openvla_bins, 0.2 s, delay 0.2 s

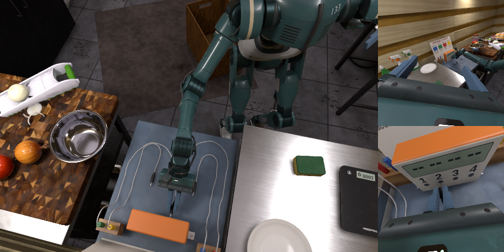R -55 268 832, -17 96 21, -98 -19 11, 10. L 533 -200 663, -77 60 -20, -56 -49 67, 110. Base. Camera 920, -1 -43 -90

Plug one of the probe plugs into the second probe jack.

127 134 125 128 128 128 0 128 128 128 128 128 128 255 128 128 128
